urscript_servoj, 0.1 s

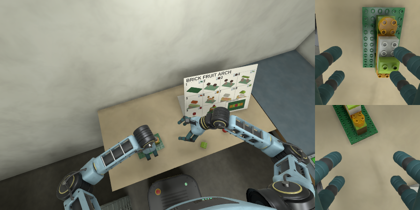R joints 23 49 -37 125 -111 73 -114, 402 -90 950, 15 55 -82, 97 -25 0, 63, tips 19 -40 131, 19 40 131, -19 40 131, -19 -40 131. L joints 48 36 -66 120 -121 103 84, 370 99 917, 1 1 -100, 98 19 1, 63, tips 19 40 131, 19 -40 131, -19 -40 131, -19 39 131. Torso joints 747. Base. Camera 205 72 1708, 44 -8 -89, -24 -97 -3
servoj([0.3989, 0.8519, -0.6407, 2.1898, -1.9445, 1.2780, -1.9837]) # right
rq_move(110) # right
set_thumb([0.019, -0.040, 0.131]) # right
set_index([0.019, 0.040, 0.131]) # right
set_middle([-0.019, 0.040, 0.131]) # right
set_ring([-0.019, -0.040, 0.131]) # right
servoj([0.8461, 0.6346, -1.1549, 2.0890, -2.1096, 1.7908, 1.4656]) # left
rq_move(111) # left
set_thumb([0.019, 0.040, 0.131]) # left
set_index([0.019, -0.040, 0.131]) # left
set_middle([-0.019, -0.040, 0.131]) # left
set_ring([-0.019, 0.039, 0.131]) # left
set_torso([0.747])
set_base([0.000, 0.000, 0.0000])

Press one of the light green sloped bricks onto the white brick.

servoj([0.3989, 0.8511, -0.6415, 2.1886, -1.9454, 1.2777, -1.9840]) # right
set_index([0.019, 0.041, 0.131]) # right
set_middle([-0.019, 0.039, 0.131]) # right
servoj([0.8307, 0.6388, -1.1684, 2.0917, -2.1230, 1.7768, 1.4691]) # left
rq_move(109) # left
set_ring([-0.019, 0.040, 0.131]) # left
set_base([0.000, 0.000, -0.0003])
